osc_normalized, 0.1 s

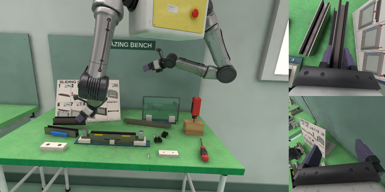R 329 -116 366, 85 40 -34, 42 -91 0, 94. L 327 353 73, 33 60 -73, 88 -47 1, 30. Base. Camera -591 440 455, 84 -48 -26, -49 -87 4

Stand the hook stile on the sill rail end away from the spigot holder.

[0.000, 0.000, 0.000, 0.000, 0.000, 0.000, -1.00, -0.030, -0.027, 0.080, -0.095, 0.027, 0.007, 1.00, 0.000, 0.000, 0.000]
